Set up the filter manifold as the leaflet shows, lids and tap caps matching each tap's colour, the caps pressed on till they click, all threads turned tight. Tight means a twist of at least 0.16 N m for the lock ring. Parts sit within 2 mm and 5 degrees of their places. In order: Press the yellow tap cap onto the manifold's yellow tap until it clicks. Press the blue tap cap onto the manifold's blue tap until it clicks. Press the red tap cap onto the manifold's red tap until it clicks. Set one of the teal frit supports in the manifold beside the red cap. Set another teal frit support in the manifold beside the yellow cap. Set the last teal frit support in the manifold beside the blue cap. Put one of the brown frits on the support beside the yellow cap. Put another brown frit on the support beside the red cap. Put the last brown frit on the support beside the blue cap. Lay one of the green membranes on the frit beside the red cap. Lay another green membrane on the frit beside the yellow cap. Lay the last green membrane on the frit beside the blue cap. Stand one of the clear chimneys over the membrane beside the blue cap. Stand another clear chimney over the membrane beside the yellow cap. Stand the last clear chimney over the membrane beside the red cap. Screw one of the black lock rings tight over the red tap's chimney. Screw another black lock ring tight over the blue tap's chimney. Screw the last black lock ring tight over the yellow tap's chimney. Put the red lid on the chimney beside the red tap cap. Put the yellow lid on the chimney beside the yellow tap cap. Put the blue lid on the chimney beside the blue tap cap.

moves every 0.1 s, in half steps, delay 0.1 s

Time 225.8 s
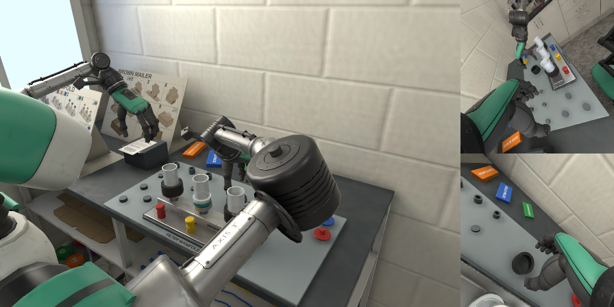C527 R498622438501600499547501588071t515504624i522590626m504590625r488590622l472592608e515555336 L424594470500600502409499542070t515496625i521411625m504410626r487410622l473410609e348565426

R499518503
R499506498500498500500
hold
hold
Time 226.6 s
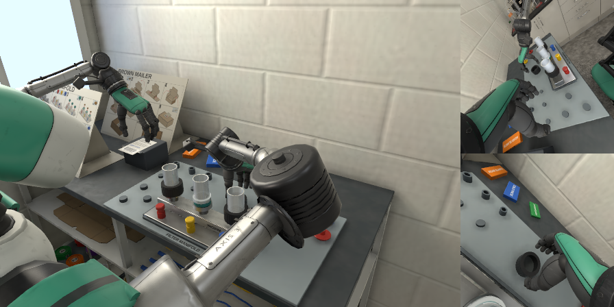C527 R497628438500600500542500591071t515504624i522590626m504590625r488590622l472592608e516559337 L424594470500600502409499542070t515496625i521411625m504410626r487410622l473410609e348565426

R500524500
R499524498
R499520498
R500516500
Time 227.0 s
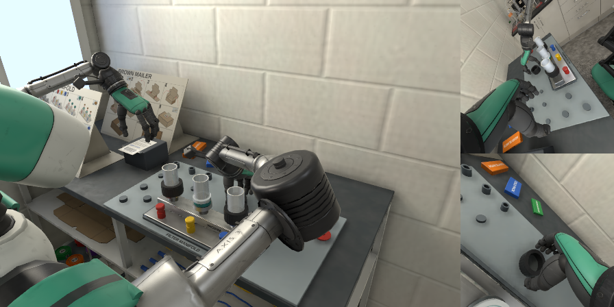C527 R497633438500600500542501591071t515504624i522590626m504590625r488590622l472592608e516561338 L424594470500600502409499542070t515496625i521411625m504410626r487410622l473410609e348565426

hold
hold
hold
Rt500505500i499497500m500495500r500495500l501491501
hold
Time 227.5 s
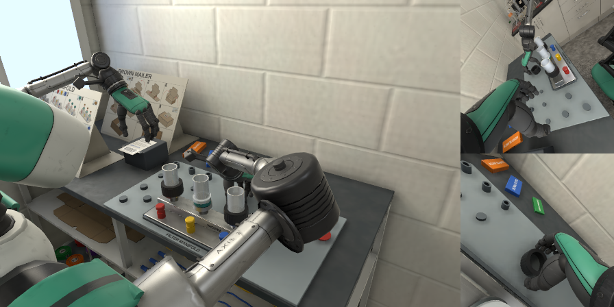C527 R497635439500600500542500591070t515504624i522590626m504589625r488590622l472592608e516562339 L424594470500600502409499542070t515496625i521411625m504410626r487410622l473410609e348565426

Rt500505500i500497500m500495500
Rt500504500i500497500m500495500r500495500l500495500
Rt500504500i500497500m500495500r500495500l500495500
Rt500504500i500496500m500495500r500495500l500495500
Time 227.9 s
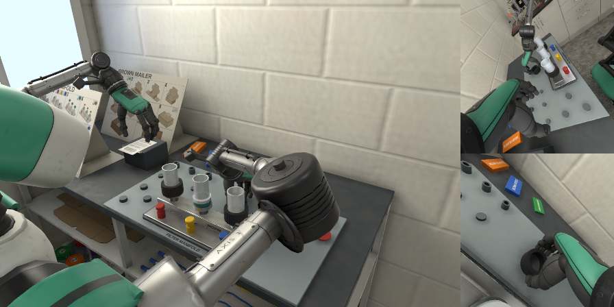C527 R497635439500600500542500591059t515510624i521585626m504583625r488583622l473581609e516562338 L424594470500600502409499542070t515496625i521411625m504410626r487410622l473410609e348565426

Rt500504500i500496500m500495500r500495500l500495500
Rt500499500i500496500m500500499r500495500l500495500
Ri500496500r500495500l500495500
Rt500504500i500499500m500498500r500498500l500502500
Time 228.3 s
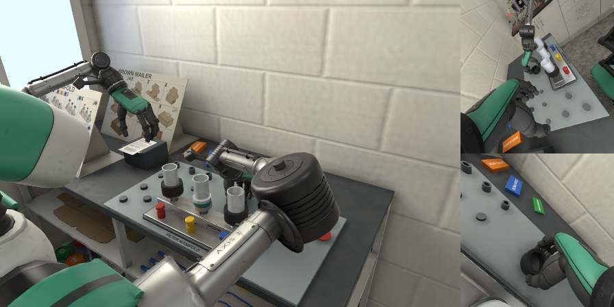C527 R497634439500600500542500591056t515510624i521582626m504581625r488577622l473575609e516562338 L424594470500600502409499542070t515496625i521411625m504410626r487410622l473410609e348565426

Rt501512499i500497499m500496500
Rt501519498i500494499m500494500
R500492500500494500500t501519498i500492499
R499476498500482500500i500490499m500492498r500498500l500499500
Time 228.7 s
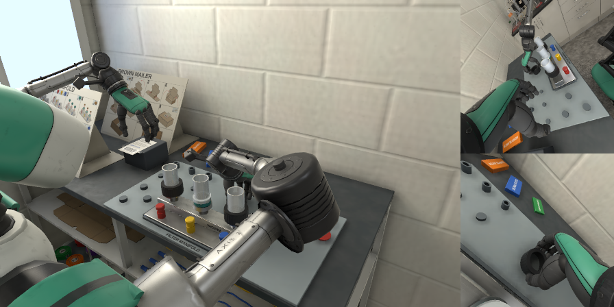C527 R497634438500600500542500591053t515513624i521582625m504580625r488576622l473577609e516562338 L424594470500600502409499542070t515496625i521411625m504410626r487410622l473410609e348565426

R498456497500466500500i500489499
R497442495500446500500e521494473
R493436493500432500500t500518497e523502469
R489434490500428500500
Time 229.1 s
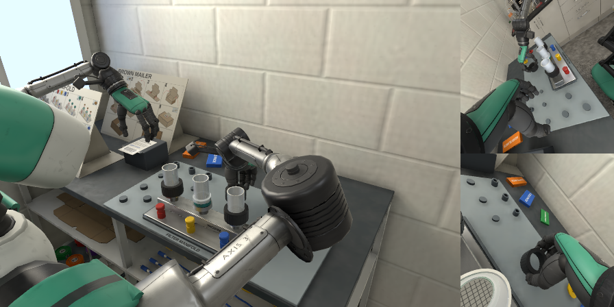C527 R496625438500600499513501599052t515513625i521581625m504580625r488574622l473576609e519561334 L424594470500600502409499542070t515496625i521411625m504410626r487410622l473410609e348565426

R487434487500428500500
R483438485500426500500
R479440482500426500500
R477442482498426501500
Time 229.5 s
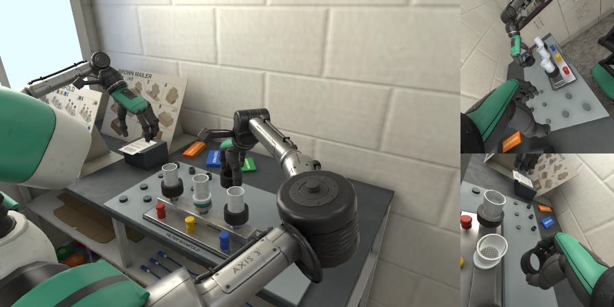C527 R493611435500600500460501592052t515513624i521581625m504580625r488574622l473576609e522565331 L424594470500600502409499542070t515496625i521411625m504410626r487410622l473410609e348565426

R474444478498428501500e480502529
R471446476500428500500
R467446474500426500500
R465452470497426499500
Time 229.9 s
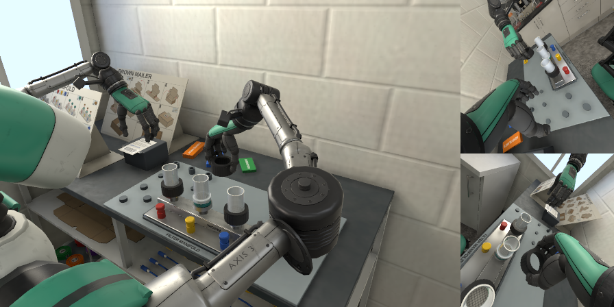C527 R488599431500600500419500558052t515513624i521581625m504580625r488574622l473576609e519567337 L425594470500600502409499542070t515496625i521411625m504410626r487410622l473410609e348565426

R462458470499428498500
R457466466499428498500e456484539
R457484466497430499500e457492537
R463508471497434499500e459502533
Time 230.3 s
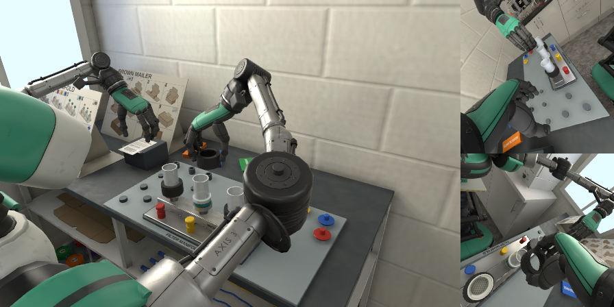C527 R479591424500600500400500508052t515513624i521581625m504580625r488574622l473576609e511565345 L425594470500600502409499542070t515496625i521411625m504410626r487410622l473410609e348565426

R476526480499446498500
R486528490499460498500
R495522496500476500500
R499510498500490500500
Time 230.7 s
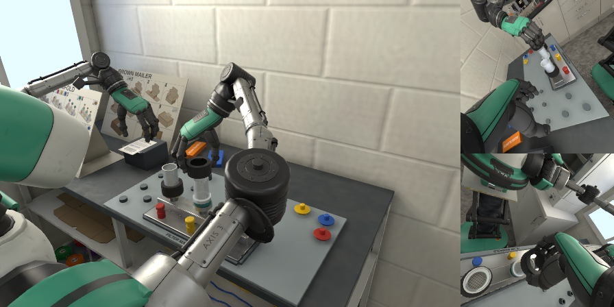C527 R475595420500600499404499473052t515513624i521581625m504580625r488574622l473576609e505567351 L424594470500600502409499542070t515496625i521411625m504410626r487410622l473410609e348565426

hold
hold
hold
R502508499
R503522501
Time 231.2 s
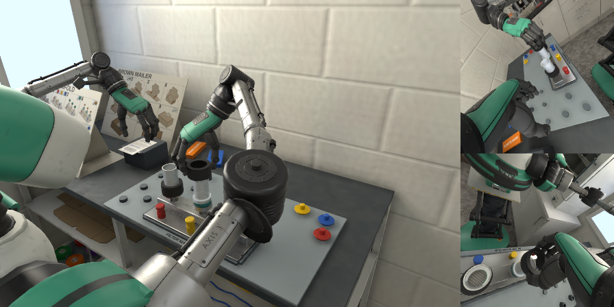C527 R475596420500600499404499470052t515513624i521581625m504580625r488574622l473576609e504568352 L424594470500600502409499542070t515496625i521411625m504410626r487410622l473410609e348565426

R503536501
R502544499
R502550499t502518497i499490499
R500554500e511522495
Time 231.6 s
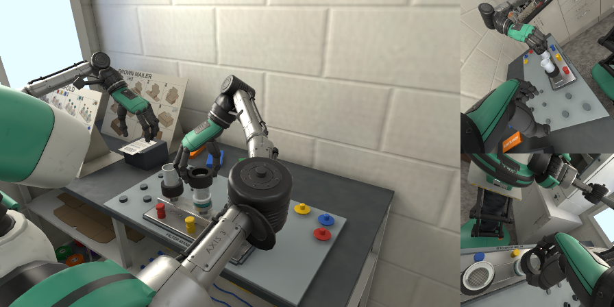C527 R475603420500600499404500471052t515513624i521581625m504580625r488574622l473576609e506571351 L425594470500600502409499542070t515496625i521411625m504410626r487410622l473410609e348565426

R499554498e511520495
R499548498e510520496
R500536500
R502522499
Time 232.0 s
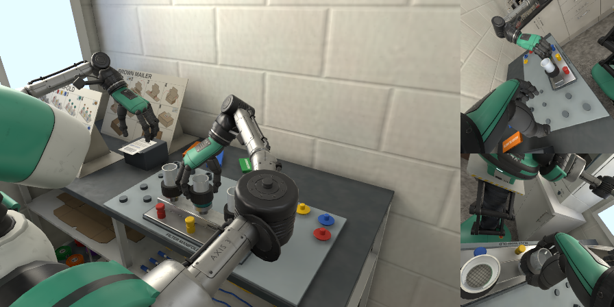C527 R475614420500600499404499471052t516513624i521581625m503580625r488574622l473576609e508576350 L424594470500600502409499542070t515496625i521411625m504410626r487410622l473410609e348565426

R502510499
hold
R501502497
hold
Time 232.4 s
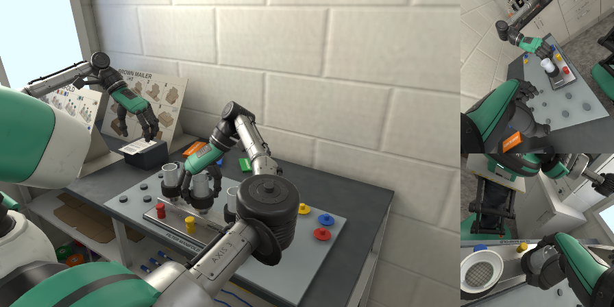C527 R475617420499600500404499471052t515513624i521581625m503580625r488574622l473576609e508578350 L424594470500600502409499542070t515496625i521411625m504410626r487410622l473410609e348565426

R501502497499504498500t501520497i500489499m501492499
R501502497499526498500t501522497i500488499m501491499
R501502497499554498500
R501502497500582500500m501491498e566496432
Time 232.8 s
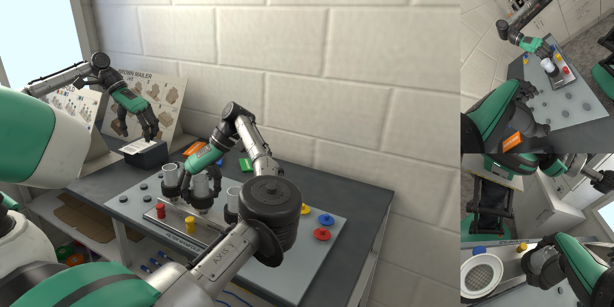C527 R475617420500600499402500478052t515513624i521581625m504580625r488574622l473576609e510578348 L424594470500600502409499542070t515496625i521411625m504410626r487410622l473410609e348565426

R501502497500602500500t503523496
R501502497500612500500
R499502498500612500500e545460422
R499502498503604501500e524434440
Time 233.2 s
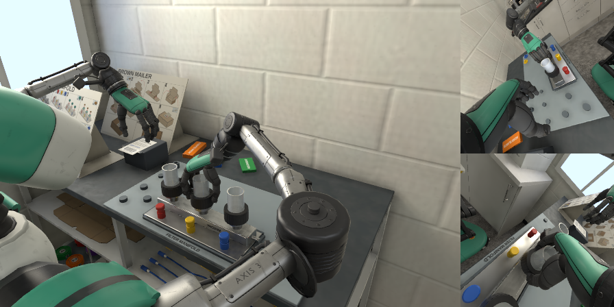C527 R475617420501600499411501545052t514514624i521581625m504580625r488574622l473576609e523576333 L424594470500600502409499542070t515496625i521411625m504410626r487410622l473410609e348565426

R499502498503594501500
R497500499500590500500e491426478
R497500499500590500500
R497500499500592500500
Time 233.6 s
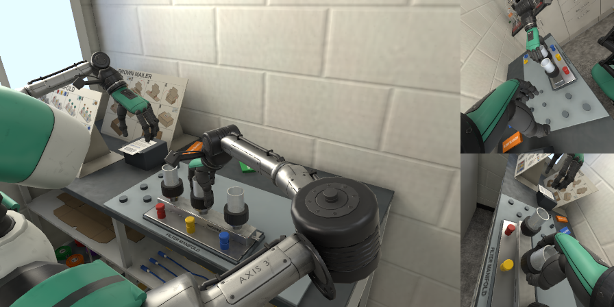C527 R475618420500600499462501593052t514514624i521581625m504580625r488574622l473576609e525562324 L424594470500600502409499542070t515496625i521411625m504410626r487410622l473410609e348565426

R497500499500598500500e454440529
R498500501500604500500
R498500501500608500500e432456557
R498500501500612500500
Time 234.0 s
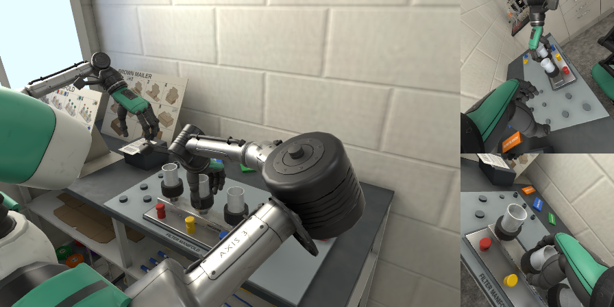C527 R475618420500600499532501595052t514514624i521581625m504580625r488574622l473576609e517550329 L425594470500600502409499542070t515496625i521411625m504410626r487410622l473410609e348565426

R499500503499614498500e418482573
R499500503499614498500
R499500503499614498500e420510567
R501500502499612498500e437544568
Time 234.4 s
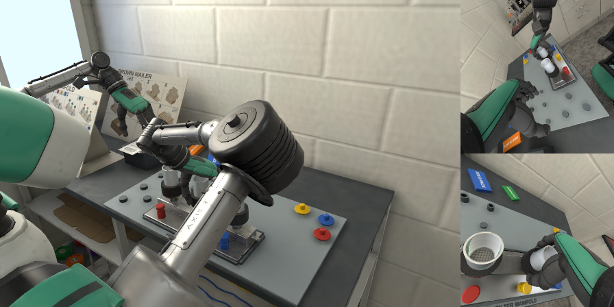C527 R475618420499600499591501542052t514513624i521581625m504580625r488574622l473576609e502546343 L424594470500600502409499542070t515496625i521411625m504410626r487410622l473410609e348565426

R501500502500612500500t504522496m500490498e461580565
R503500501500614500500
R502502499499614498500e433542544
R502502499499612498500e414506533 Le500498500
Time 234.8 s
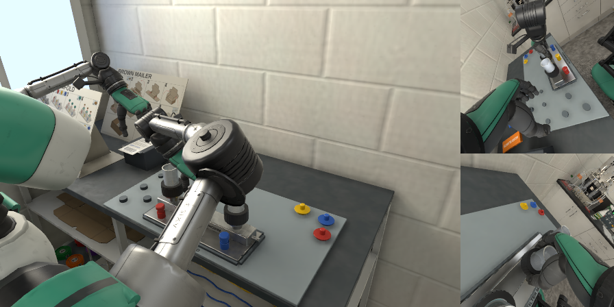C527 R475618420499600500596500472052t514513624i521581625m504580625r488574622l473576609e491558356 L424594470500600502409499542070t515496625i521411625m504410626r487410622l473410609e348565426

R502500499500594500500e420494522
R500500500502570499500e439500512
R501498502502538499500e461502510
R501498502500514500500
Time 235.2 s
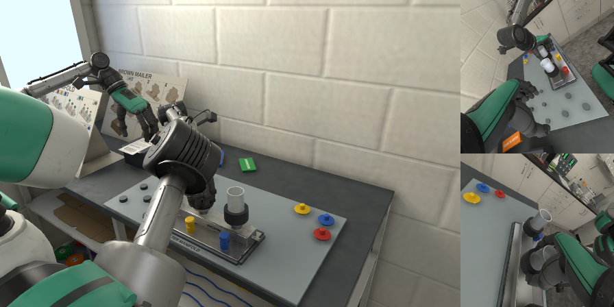C527 R475618420500600499548499412052t516513624i521581625m504579625r488574622l473576609e476559361 L424594470500600502409499542070t515496625i521411625m504410626r487410622l473410609e348565426

hold
hold
R502500499500498500500t502518498i499491499m501493499
R502500499500494500500t501507500i500496500m500497500
